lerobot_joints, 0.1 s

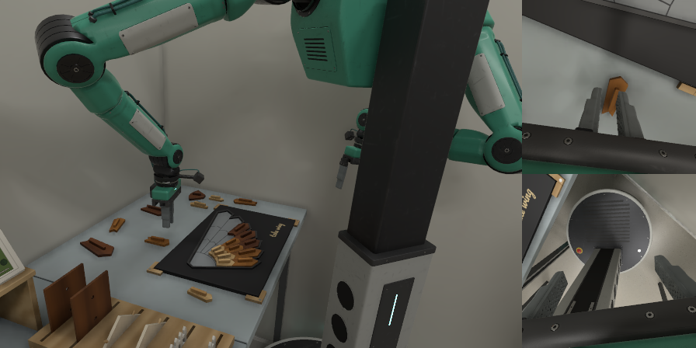R joints -40 3 -18 132 0 -91 9, 177 -131 179, -3 15 -99, 12 -98 -16, 110. L joints 5 68 -63 103 43 -48 -71, 289 433 69, 0 0 -100, -88 47 0, 19. Torso joints 945. Base. Camera -623 543 561, 86 -38 -34, -38 -92 7
{"right_j1.pos": -40.5, "right_j2.pos": 3.4, "right_j3.pos": -18.0, "right_j4.pos": 132.3, "right_j5.pos": -0.1, "right_j6.pos": -91.5, "right_j7.pos": 9.1, "right_grip.pos": 100, "left_j1.pos": 5.3, "left_j2.pos": 67.6, "left_j3.pos": -62.6, "left_j4.pos": 103.0, "left_j5.pos": 42.6, "left_j6.pos": -48.1, "left_j7.pos": -71.4, "left_grip.pos": 17, "t1.pos": 944.5, "forward.pos": 0.0, "left.pos": 0.0, "turn_left.pos": 0.0}

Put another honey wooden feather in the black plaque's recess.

{"right_j1.pos": -40.5, "right_j2.pos": 3.4, "right_j3.pos": -17.9, "right_j4.pos": 132.3, "right_j5.pos": 0.0, "right_j6.pos": -91.5, "right_j7.pos": 9.1, "right_grip.pos": 100, "left_j1.pos": 6.3, "left_j2.pos": 68.1, "left_j3.pos": -64.1, "left_j4.pos": 99.3, "left_j5.pos": 44.8, "left_j6.pos": -44.9, "left_j7.pos": -80.5, "left_grip.pos": 17, "t1.pos": 944.5, "forward.pos": 0.0, "left.pos": 0.0, "turn_left.pos": 0.0}
